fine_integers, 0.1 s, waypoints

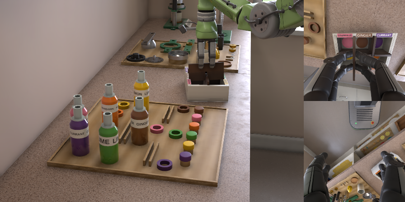R 356 -156 219, 0 0 -100, 0 100 0, 126, tips 18 -74 147, 18 74 147, -18 74 147, -18 -74 147. L 512 103 109, -5 -1 -100, 73 -68 -3, 0, tips 19 6 145, 18 -8 146, -18 -8 145, -18 7 144. Base. Camera -437 1155 591, 70 -60 -40, -65 -76 0
35631,-15649,21930,-4,-31402,-8,12610,1842,-7382,14668,1842,7363,14674,-1842,7363,14674,-1842,-7363,14674,51158,10273,10921,-28687,-12421,785,0,1878,604,14518,1842,-826,14568,-1842,-750,14457,-1842,676,14429,0,0,0

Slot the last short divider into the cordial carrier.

35576,-15647,21904,-2,-31414,-6,12610,1842,-7381,14669,1842,7362,14675,-1842,7362,14675,-1842,-7362,14675,51481,9994,10734,-28179,-13461,590,0,1833,-3419,11105,1842,4543,8831,-1842,4399,9096,-1842,-4308,9181,17,15,-9
